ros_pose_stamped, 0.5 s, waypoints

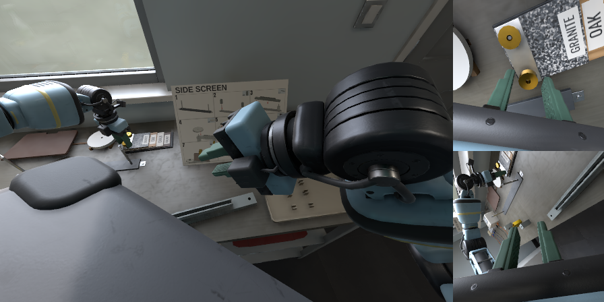R 313 138 328, -1 74 -67, 0 -67 -74, 26. L 398 643 50, 1 0 -100, 8 -100 0, 40. Base. Head 29 49. Camera 172 37 553, 58 31 -75, 48 -88 0
right_pose: {position: {x: 0.3126, y: 0.1383, z: 0.3277}, orientation: {x: -0.913, y: 0.000, z: 0.005, w: 0.407}}
right_gripper: {position: 0.0261}
left_pose: {position: {x: 0.3984, y: 0.6432, z: 0.0497}, orientation: {x: -0.999, y: -0.039, z: -0.003, w: 0.001}}
left_gripper: {position: 0.0396}
base: {forward: 0.0000, left: 0.0000, turn_left: 0.000}
head: {pan: 0.498, tilt: 0.851}

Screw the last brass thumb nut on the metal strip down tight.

right_pose: {position: {x: 0.3128, y: 0.1383, z: 0.3276}, orientation: {x: -0.913, y: 0.000, z: 0.005, w: 0.407}}
left_pose: {position: {x: 0.3987, y: 0.6428, z: 0.0493}, orientation: {x: -0.873, y: -0.488, z: -0.003, w: 0.000}}
base: {forward: -0.0003, left: 0.0000, turn_left: 0.000}
